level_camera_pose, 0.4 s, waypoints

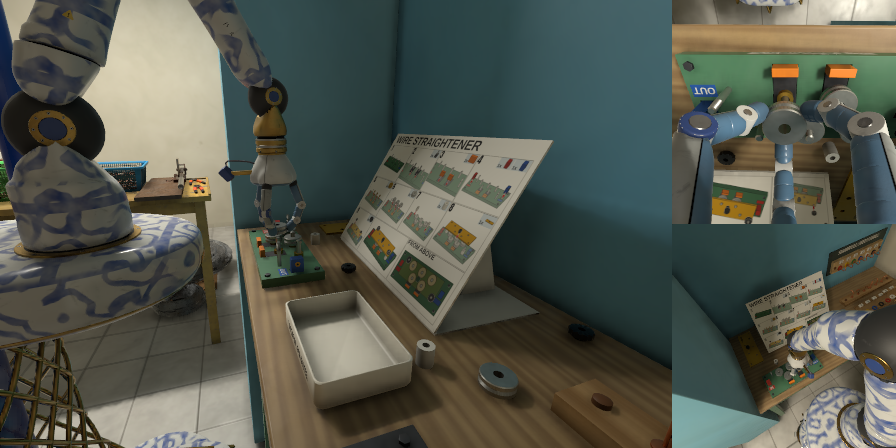R -123 200 643, 2 100 0, 18 -1 98, 34, tips 0 -24 146, 22 12 146, -22 12 146. Base. Camera 280, 0 29 96, 100 -1 0
R469550411502600500518499598034t500500500i500500500m500500500 B500500500

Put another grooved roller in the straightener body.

R469553411502600500519499598019t500510496i487493494m514493494 B500501500
